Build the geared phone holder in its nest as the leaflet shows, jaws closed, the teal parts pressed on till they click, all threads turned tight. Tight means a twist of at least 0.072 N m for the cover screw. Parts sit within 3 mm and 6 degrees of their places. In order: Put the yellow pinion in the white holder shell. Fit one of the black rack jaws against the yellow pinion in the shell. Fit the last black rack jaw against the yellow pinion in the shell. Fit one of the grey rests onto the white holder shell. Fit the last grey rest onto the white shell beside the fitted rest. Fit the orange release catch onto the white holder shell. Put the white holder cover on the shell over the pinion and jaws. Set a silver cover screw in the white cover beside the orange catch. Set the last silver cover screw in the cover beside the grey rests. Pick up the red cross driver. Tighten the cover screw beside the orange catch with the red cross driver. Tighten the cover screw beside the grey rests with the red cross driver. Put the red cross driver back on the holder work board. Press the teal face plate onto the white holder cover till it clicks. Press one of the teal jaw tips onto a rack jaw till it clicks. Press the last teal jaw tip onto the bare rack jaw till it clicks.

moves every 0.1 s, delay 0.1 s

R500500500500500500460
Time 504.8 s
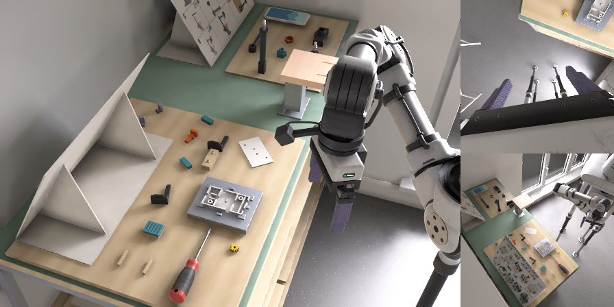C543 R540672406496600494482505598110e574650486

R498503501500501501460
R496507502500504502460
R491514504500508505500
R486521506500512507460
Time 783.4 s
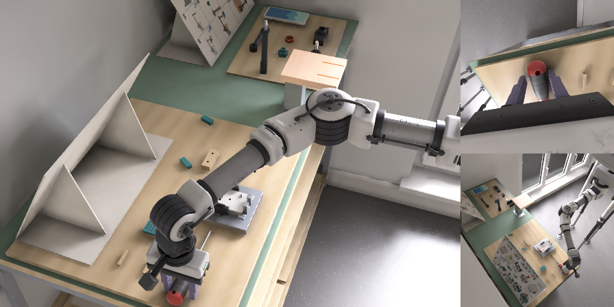C543 R475740406500600500406500534045e548667457

hold
R500494500
R500487500
R500482500
R500482500499501500500
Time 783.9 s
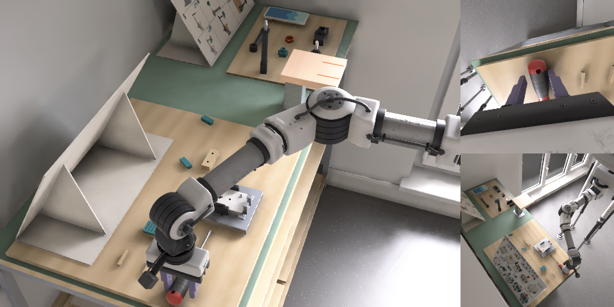C543 R475737406500600500406500534045e548665457

R499485502497505501500
R498489504495510502500
R497492507493515503500
R497493508492518504500
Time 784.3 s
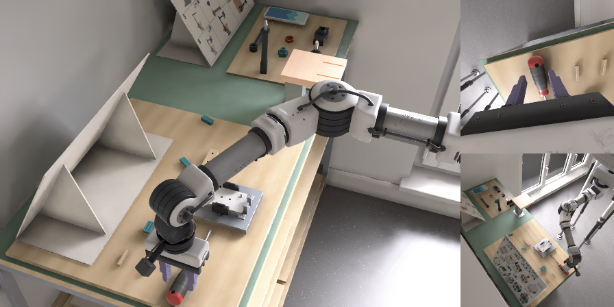C543 R475731406498600497409500540045e549664460

R497495511491519505500
R496496511492518506500
R495497512492518506500
R495497513493518506500
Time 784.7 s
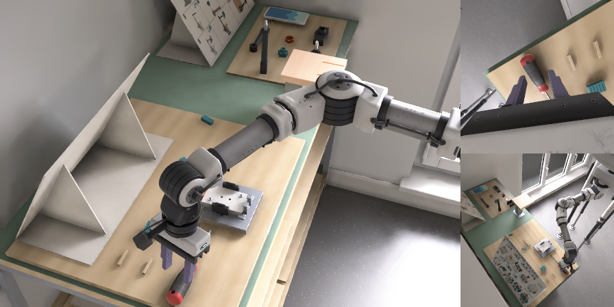C543 R473729410489599487422499562045e554664469

R496498514493518507500
R496498514493518507500
R495499515494518508500
R495499516495519508500
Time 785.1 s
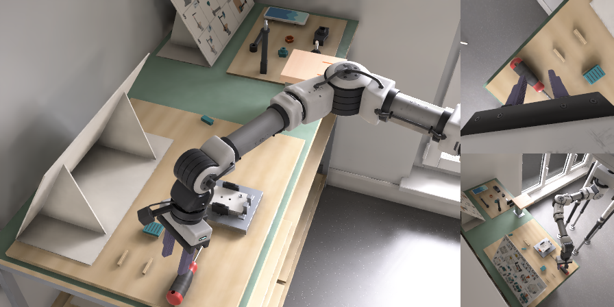C543 R472728415476595482440500580045e559665477

R495499517495519508500
R495499517495518508500
R495500517496518509500
R495500517497518509500
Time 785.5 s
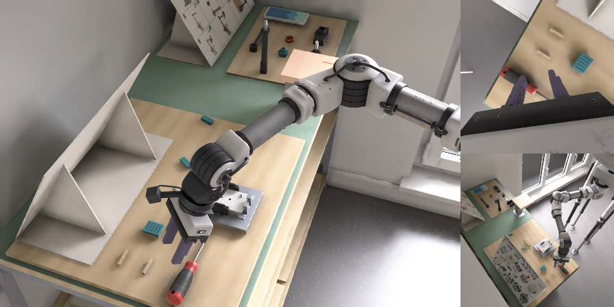C543 R469728423459590485465500594045e566666485

R495500518498518509500
R495500518498518509500
R495500518499518510500
R495501518499519510500
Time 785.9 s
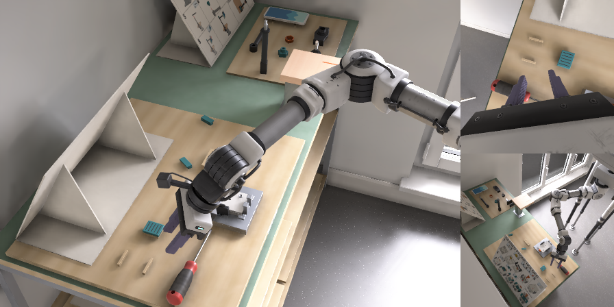C543 R467728429447584493487500599045e569666488

R495501518500519509500
R495501518501519509500
R494501518502518509500
R494502518502518509500
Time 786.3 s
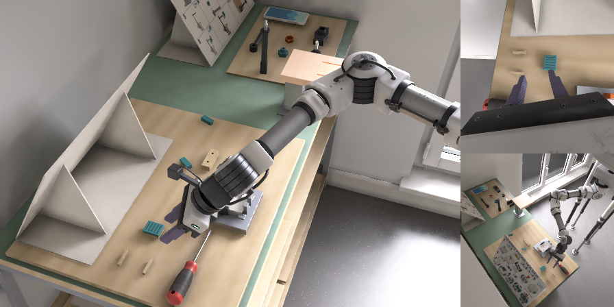C543 R465728437436576508513500599045e570669489

R493504514502515508500
R493506510502511506500
R495504505501506503500
hold
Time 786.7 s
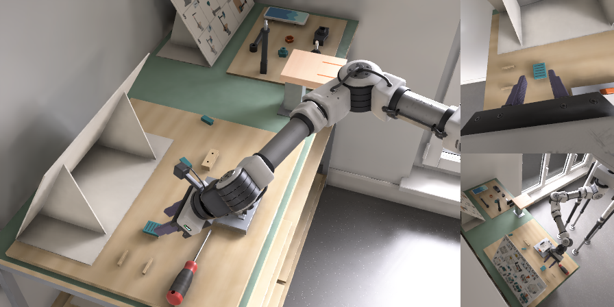C543 R463730443431568525534500594045e568673487

hold
hold
R500500500
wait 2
R496504502
R492509503500501500500
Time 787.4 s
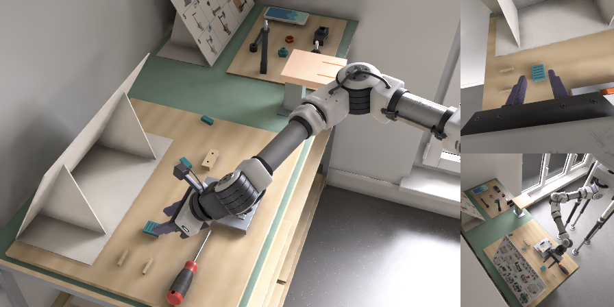C543 R462730443431568526535500594045e568674487

R488514504
R486515505
R488513505
R491510503
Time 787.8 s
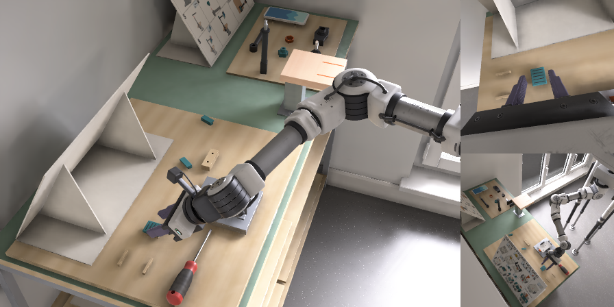C543 R458734445432568527536500593045e566676485

R496505502
hold
hold
hold
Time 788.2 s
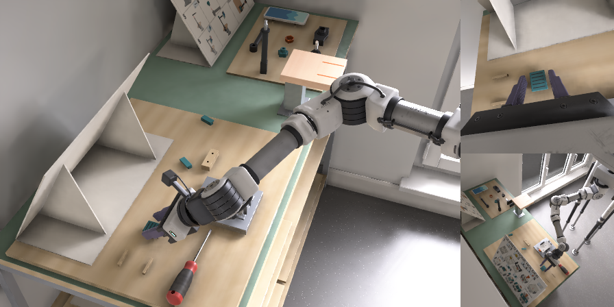C543 R456737445432568526536500593045e566678484

hold
R499500500500500500460
R499500500500500500460
R500500500500500500460
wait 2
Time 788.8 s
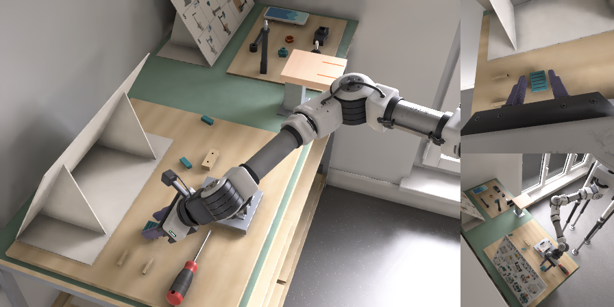C543 R456737445432568526536500593036e566678484

R500500500500500500468
hold
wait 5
R500495500
R502490501
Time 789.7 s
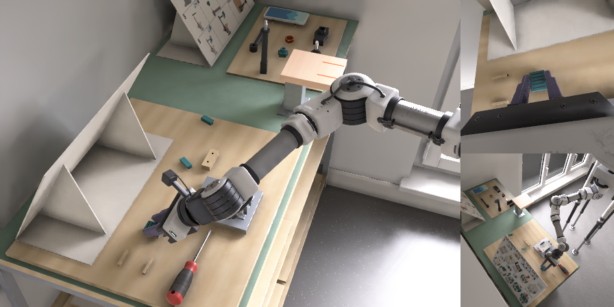C543 R456736445432568526536500593031e566678484

R512488506
R525488512
R536487517
R542485519
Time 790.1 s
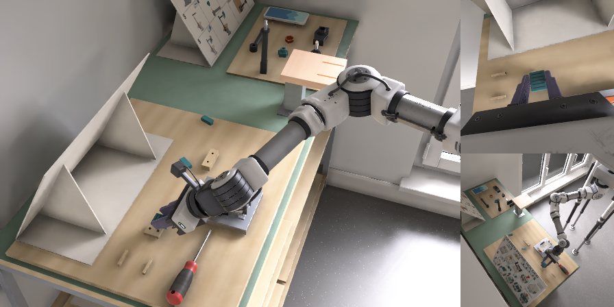C543 R462732448431568526536500593031e569676488

R545484521500501500500e536486529
R546484521e539486528
R545486521e539485525
R544490520
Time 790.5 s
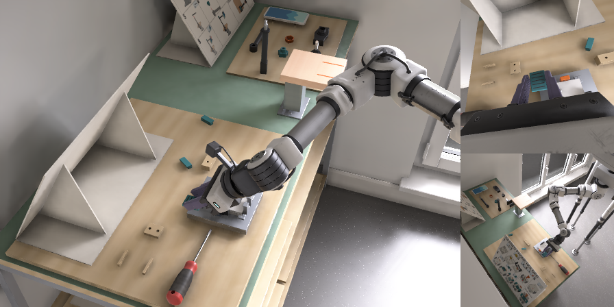C543 R482725457431567527537500593031e588670502

R540498519
R534505516
R521513510
R509516504
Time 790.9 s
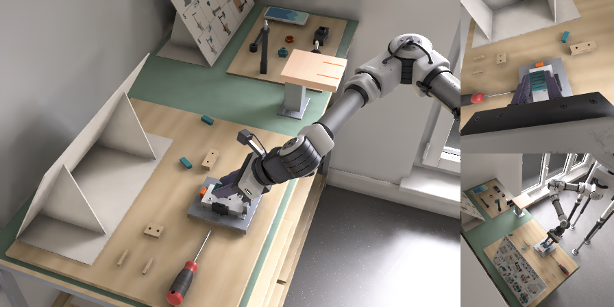C543 R496726463431568527537500593031e601669508

R501511501
hold
hold
R500500500
hold
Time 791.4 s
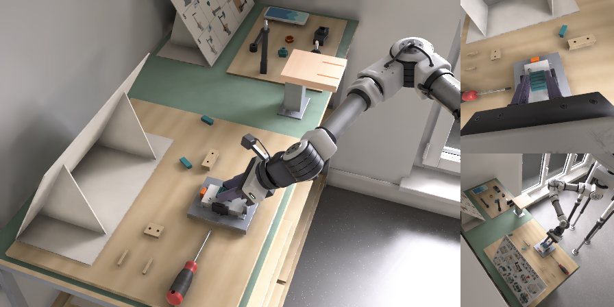C543 R496729464432568527537500593031e601671508

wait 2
R500501500
R500502499501499500500
R500504499
R500505500
R500506500
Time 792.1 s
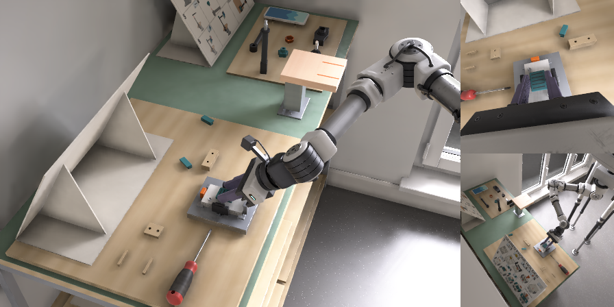C543 R496730463431568527536499593031e601672508

R500506500
R500506500
R500507500500500499500
R500510500
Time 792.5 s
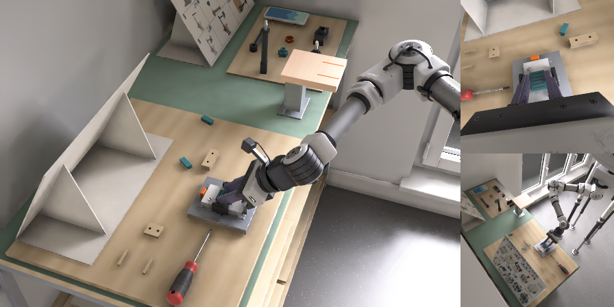C543 R496731463431567527536500593031e601673508

R500512500
R500514500
R500516500499500498500
R499502500500500500500
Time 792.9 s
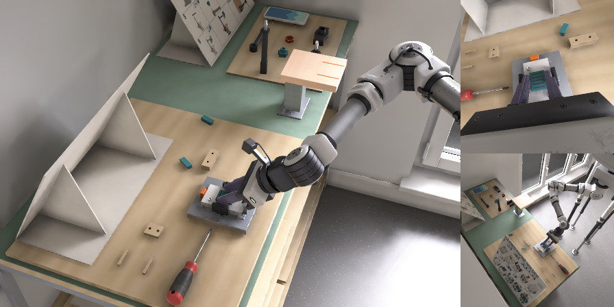C543 R496731464430566527536499593031e601674508

R499502500499500498500
R499502500
hold
hold
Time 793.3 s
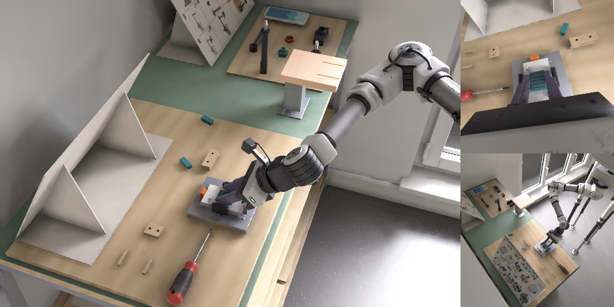C543 R496731463431567527536500593031e601674508

hold
R500500500500500500500
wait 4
R500500500500500500510
R500500500500500500505
hold
hold
hold
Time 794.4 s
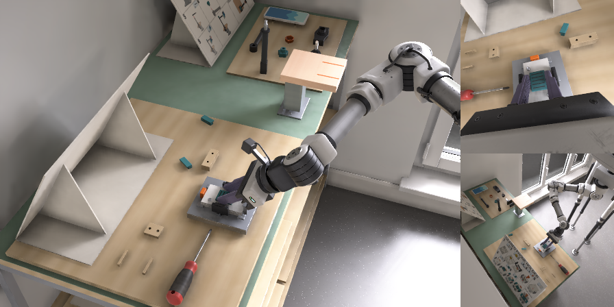C543 R496731463431567527536500593033e601674508

hold
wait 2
R500497500500500499500
R500492501500500498500
R500478503500502499500
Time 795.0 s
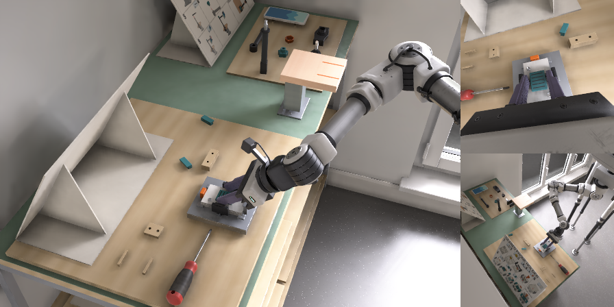C543 R496731463431567527536499593036e601674508

R500468509499505500494
R499467525499508500500
R497475543500509500500
R496490554500509500500e517490505
